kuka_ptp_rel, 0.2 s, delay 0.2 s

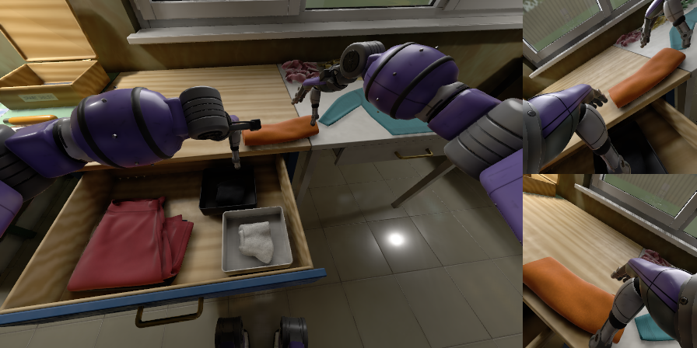R joints 110 32 -74 61 81 -53 9, 712 -141 874, -3 18 -98, 94 34 3, 96, tips 16 -19 119, 21 109 123, 4 113 121, -12 114 118. L joints 105 38 -82 114 39 -81 82, 554 70 856, 5 -9 -99, -100 -8 -4, 96, tips 15 19 119, 21 -113 120, 4 -113 121, -12 -114 118. Torso joints 344. Base. Head 0 53. Camera 184 0 1215, 61 0 -79, 0 -100 0

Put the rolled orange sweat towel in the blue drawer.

R: PTP_REL {A1 0.02, A2 -1.08, A3 0.06, A4 -1.72, A5 0.41, A6 -0.03, A7 -1.01}
R: GRIP(95.6)
L: PTP_REL {A1 1.06, A2 -4.82, A3 1.03, A4 -10.14, A5 2.15, A6 3.83, A7 -3.63}
